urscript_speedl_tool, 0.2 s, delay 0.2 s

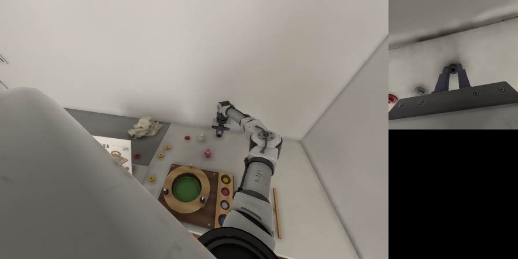R 172 631 629, 1 100 1, 98 -1 -20, 20. Base. Camera 648, 0 68 73, 100 0 0

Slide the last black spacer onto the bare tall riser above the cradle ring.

speedl(in_tool([-0.077, -0.030, -0.123, 0.00, 0.00, 0.13]), a=5)
rq_move(255)
set_base([0.000, 0.000, 0.00])
